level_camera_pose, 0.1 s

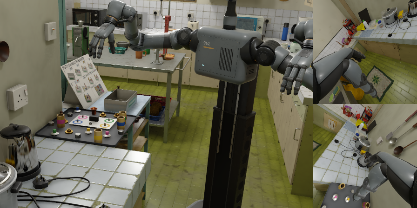R -219 338 1632, 1 100 1, -53 1 -85, 96, tips 17 -13 122, 29 106 123, 6 107 125, -18 107 121. L 496 334 1207, 0 100 0, 66 0 75, 96, tips 17 13 122, 29 -106 123, 6 -107 125, -18 -107 121. Base. Camera 791, 2 33 94, 100 -5 0
R445584658501600501447501415096t500500500i500500500m500500500r500500500 L624583552500600500566500575096t500500500i500500500m500500500r500500500 B500500500

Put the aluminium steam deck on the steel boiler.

R445585658501600501447501415096 B549497432
